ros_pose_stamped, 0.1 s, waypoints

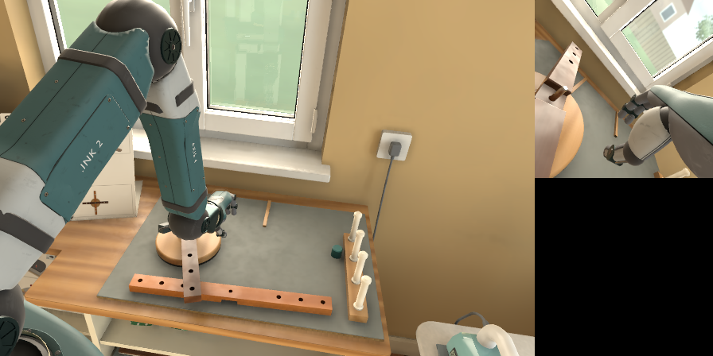R 626 40 101, 41 -9 -91, 90 19 39, 49, tips 15 15 124, 23 79 125, 6 79 125. Base. Camera -17 -309 706, 79 30 -54, 40 -91 7
pose: {position: {x: 0.6259, y: 0.0402, z: 0.1006}, orientation: {x: 0.627, y: 0.749, z: 0.101, w: 0.189}}
gripper: {position: 0.0489}
thumb: {thumb_x: 0.0154, thumb_y: 0.0148, thumb_z: 0.1240}
index: {index_x: 0.0234, index_y: 0.0787, index_z: 0.1252}
middle: {middle_x: 0.0060, middle_y: 0.0788, middle_z: 0.1250}
base: {forward: 0.0000, left: 0.0000, turn_left: 0.000}

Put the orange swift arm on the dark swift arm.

pose: {position: {x: 0.5856, y: 0.0047, z: 0.1003}, orientation: {x: 0.630, y: 0.752, z: 0.057, w: 0.188}}
gripper: {position: 0.0493}
thumb: {thumb_x: 0.0155, thumb_y: 0.0145, thumb_z: 0.1240}
index: {index_x: 0.0234, index_y: 0.0788, index_z: 0.1252}
middle: {middle_x: 0.0060, middle_y: 0.0781, middle_z: 0.1252}
base: {forward: 0.0007, left: 0.0000, turn_left: 0.000}
